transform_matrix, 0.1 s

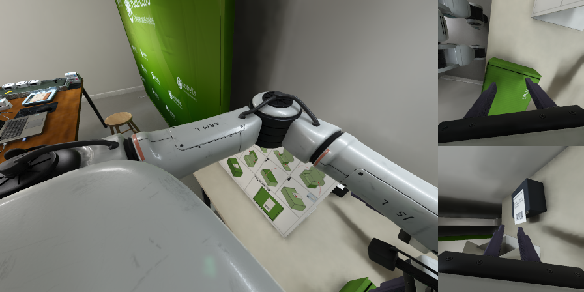R 640 -50 940, 42 82 -40, -18 -36 -92, 34. L 335 -152 937, 3 -10 -99, 98 20 1, 76. Base. Head 48 42. Camera 126 62 1364, 50 55 -67, 74 -67 0
right matrix: 0.890 -0.179 0.419 0.640 -0.456 -0.356 0.816 -0.050 0.003 -0.917 -0.399 0.940; gripper: 0.034
left matrix: -0.195 0.980 0.026 0.335 0.975 0.197 -0.102 -0.152 -0.105 0.005 -0.994 0.937; gripper: 0.076
base: 0.000 0.000 0.000
head: 0.839 0.733

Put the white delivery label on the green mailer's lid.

right matrix: 0.894 -0.156 0.420 0.641 -0.448 -0.311 0.838 -0.047 0.000 -0.938 -0.348 0.927
